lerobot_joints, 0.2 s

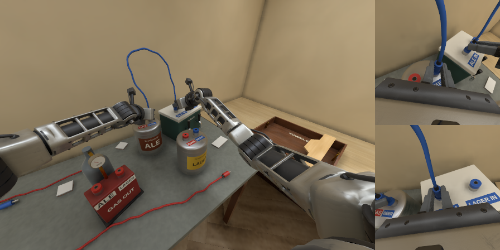R joints 55 23 -25 62 -132 50 -13, 734 -238 217, 82 30 -49, 34 -94 0, 17. L joints 85 3 -95 55 -131 31 46, 695 -85 213, 75 -43 -50, -50 -87 0, 17. Torso joints 448. Base. Camera 121 -35 519, 76 -33 -56, -40 -92 0
{"right_j1.pos": 55.5, "right_j2.pos": 23.4, "right_j3.pos": -24.9, "right_j4.pos": 61.7, "right_j5.pos": -132.1, "right_j6.pos": 49.6, "right_j7.pos": -13.2, "right_grip.pos": 16, "left_j1.pos": 84.8, "left_j2.pos": 3.1, "left_j3.pos": -94.7, "left_j4.pos": 54.7, "left_j5.pos": -130.7, "left_j6.pos": 30.7, "left_j7.pos": 46.5, "left_grip.pos": 15, "t1.pos": 447.8, "forward.pos": 0.0, "left.pos": 0.0, "turn_left.pos": 0.0}

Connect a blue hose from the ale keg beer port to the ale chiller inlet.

{"right_j1.pos": 55.8, "right_j2.pos": 23.8, "right_j3.pos": -24.9, "right_j4.pos": 62.8, "right_j5.pos": -132.1, "right_j6.pos": 50.6, "right_j7.pos": -12.8, "right_grip.pos": 0, "left_j1.pos": 85.3, "left_j2.pos": 3.6, "left_j3.pos": -94.6, "left_j4.pos": 55.8, "left_j5.pos": -130.9, "left_j6.pos": 31.3, "left_j7.pos": 46.9, "left_grip.pos": 0, "t1.pos": 448.4, "forward.pos": -0.2, "left.pos": 0.1, "turn_left.pos": 0.0}
